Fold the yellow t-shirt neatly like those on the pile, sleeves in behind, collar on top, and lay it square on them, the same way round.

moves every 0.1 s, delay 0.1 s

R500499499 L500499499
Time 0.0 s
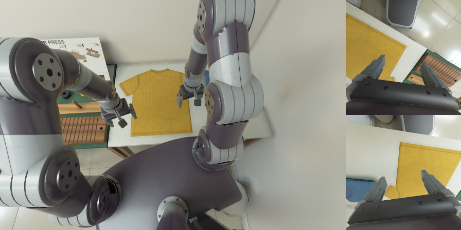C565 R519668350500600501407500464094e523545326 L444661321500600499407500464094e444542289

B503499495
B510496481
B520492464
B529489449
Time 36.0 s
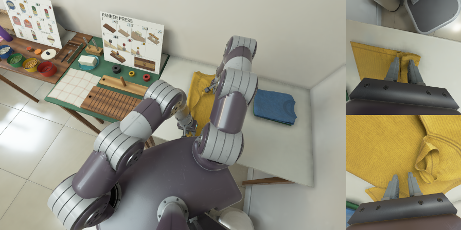C565 R570711387511599508437501578026e554591351 L525711322527596491410529531026e492591306

R505484495502500501500 L501485499
R504483496501500501500 L500485499
R504484497501500501500 L500485500
R503486498 L500488500
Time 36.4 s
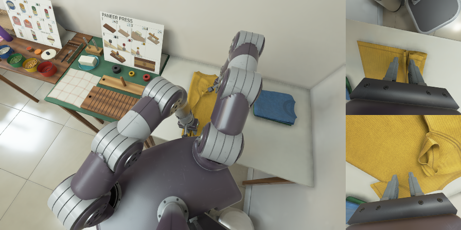C565 R573704386509599510437498578029e556585349 L526705322528596491410529532029e491586305

R502489498 L500490500
hold
R499497499
hold
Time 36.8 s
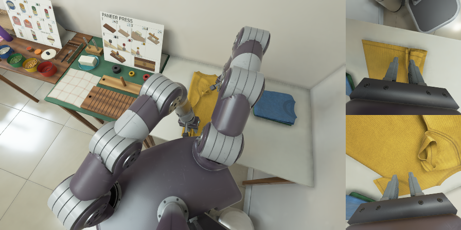C565 R574701385509599511437497577029e557583349 L526702323528596491410529532029e491584305

hold
L499499498
hold
R496499501 L498499500
R489499506499500500500 L496499504501500502500
R481499512497500499495 L493500508501499504493
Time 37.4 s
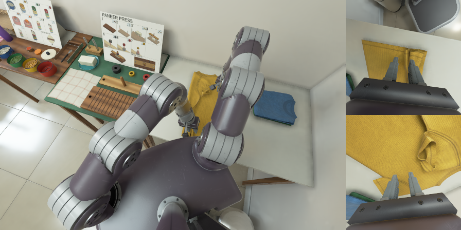C565 R572701386509599511437497578029e555583349 L525702323527596491410528532029e490583305

R475499516496499498500 L490501511501499505500
R471499519495499498496 L489501512502500506494
R470499520494499498500 L490501512503500507500
R471500519494499498495 L491502510502500507500
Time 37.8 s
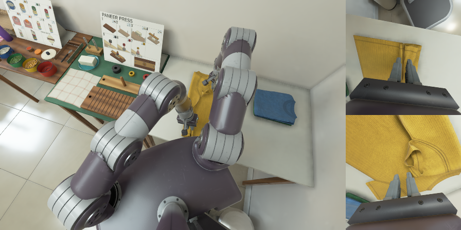C565 R562701394511599504436504577020e545587354 L522703328519598493407520532016e490585306

R473500519494499498500 L492504508501500505500
R476503517495499499500 L494507507501500502497
R480508514497499499500 L496511505501500501500
R485512511499499499497 L497512503
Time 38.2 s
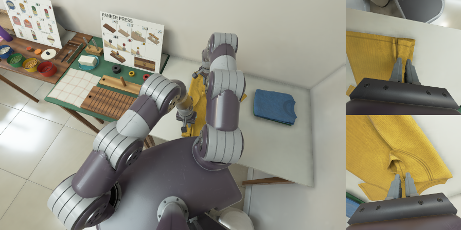C565 R551702402514599495435513575015e537597358 L519706332514599495406514532013e490588308

R490515507500500500500 L498510502
R493512504 L498507500
R497505501 L499502499
hold
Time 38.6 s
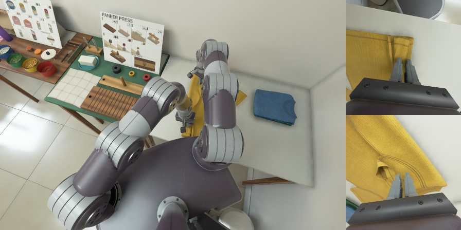C565 R547708405514599494435514575012e535604358 L518710333513599495406514532013e490591308

hold
hold
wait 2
R499499499 L498500499
R498500499 L497501500
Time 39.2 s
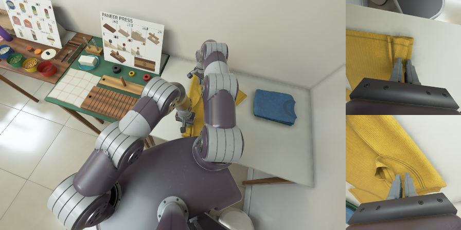C565 R547708406514599495435513575012e535603358 L518710333513599495406514532013e490591309

R498501499
R499501499 L499500499
R500501498 L500501498
hold
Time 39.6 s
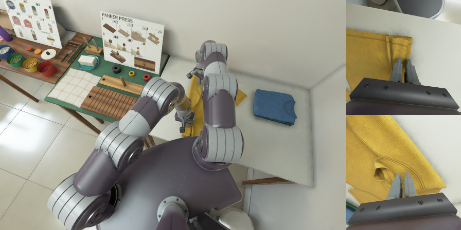C565 R546709406514599494435513575012e535604358 L518710333513599495406514532013e490592309

R500500499 L500501499
R500500499
R500501499 L500500499
L500500499
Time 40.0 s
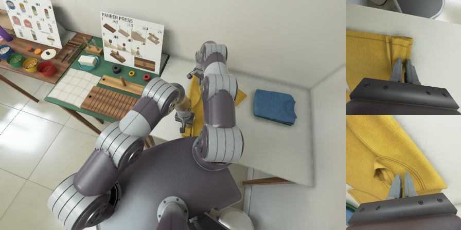C565 R547710406514599494435513575012e535605358 L518711333513599495406514532013e490593309

R500500498 L500501499
R500500498 L500501499500500500497
R500501499
R500501499500500499506 L499500499501500500509
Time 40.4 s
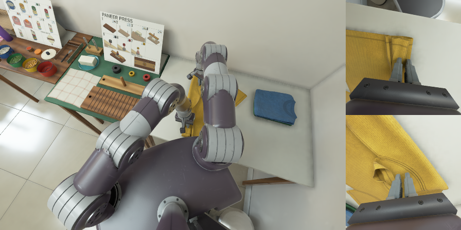C565 R547710406514599495435513575012e535606358 L518712334513599495406514532009e490593309

R500501497
R501500496500500500511 L499499498500500500515
R502500496
R502500496501500501506 L499498499501500501506
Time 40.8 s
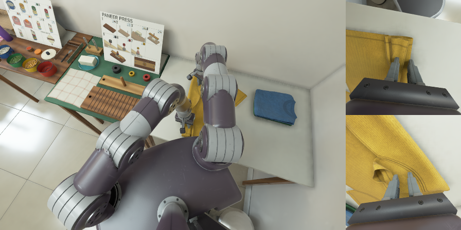C565 R547711405514599494435514575024e536606358 L518712333513599495406514532024e490593309

R502500496502500502500 L499499500501500502500
R502500496502500502506 L499500499501500502506
R502501496502500501500 L499500499501500502500
R502500496502500501506 L499501499501500502506
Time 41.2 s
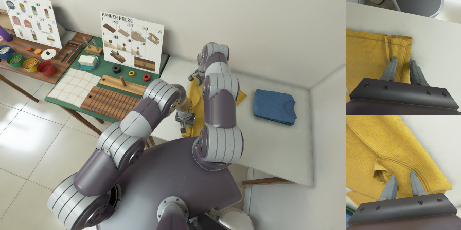C565 R548712404512599497435510575036e537604358 L518712334510599497406510532036e491593308

R502500495 L499501499
R503501496501500501506 L499501498500500502506
R503500496 L499501499
R502500495501500501506 L499501499501500501507
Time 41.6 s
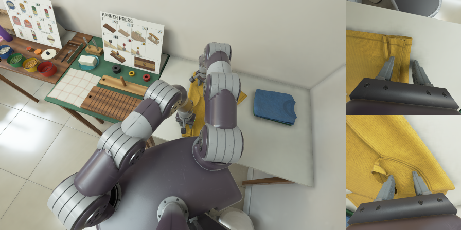C565 R550712403511599499435508575049e539603358 L518713334508600497406508532048e492595308

R502500496 L499501499501500501500
R502500496500500500506 L499501499500500501506
R502500495500500500500
R502500495500500500507 L499500499501500500506
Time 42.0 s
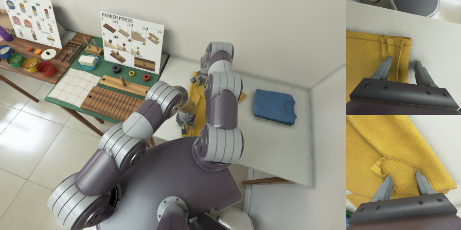C565 R551712402509600500435506575061e540602357 L517714334506600498406507533061e492595308

R502500496500500500500 L499501499501500501500
R502500496500500500506 L499501499500500501506
R502500495 L500501499
R502500496500500500506 L499501499500500500506
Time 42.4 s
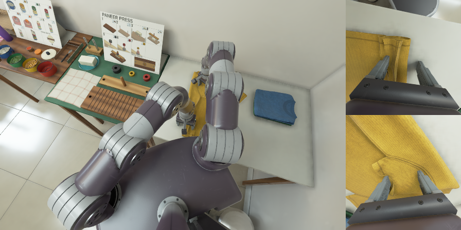C565 R552712401509600500435505576074e541601357 L517714334505600498406506533073e492596308

R502500496 L500501499
R502500496500500500506 L501501498501500501506
R502500495 L502501498
R502500495500500500506 L503501498500500500507
